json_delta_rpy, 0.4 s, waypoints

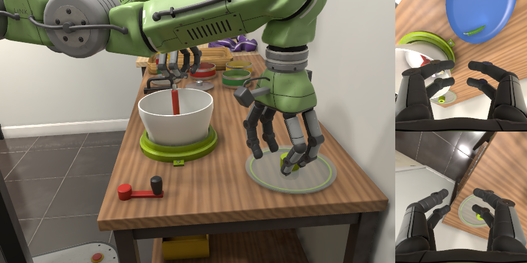R 527 -455 118, 0 1 -100, -28 96 1, 46, tips 18 -31 147, 18 31 147, -18 31 146, -18 -31 146. L 488 -16 135, 15 -9 -98, 77 63 5, 22, tips 18 19 130, 18 -19 131, -18 -19 131, -18 19 131. Base. Camera 264 -887 410, 25 86 -44, 95 -30 -5

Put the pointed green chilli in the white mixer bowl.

{"right": {"position": {"x": 0.1, "y": -0.1, "z": 0.0}, "grip": 0.36, "thumb": {"thumb_x": 0.0, "thumb_y": -0.1, "thumb_z": 0.0}, "index": {"index_x": 0.0, "index_y": -0.3, "index_z": -0.1}, "middle": {"middle_x": 0.0, "middle_y": -0.3, "middle_z": 0.0}, "ring": {"ring_x": 0.0, "ring_y": 0.3, "ring_z": 0.0}}, "left": {"position": {"x": 4.6, "y": 38.9, "z": -32.8}, "rotation": {"roll": -5.6, "pitch": -0.5, "yaw": -37.6}, "thumb": {"thumb_x": 0.0, "thumb_y": -0.8, "thumb_z": 0.0}, "index": {"index_x": 0.0, "index_y": -0.7, "index_z": -0.1}, "middle": {"middle_x": 0.0, "middle_y": -0.2, "middle_z": -0.1}, "ring": {"ring_x": 0.0, "ring_y": -0.2, "ring_z": -0.1}}}
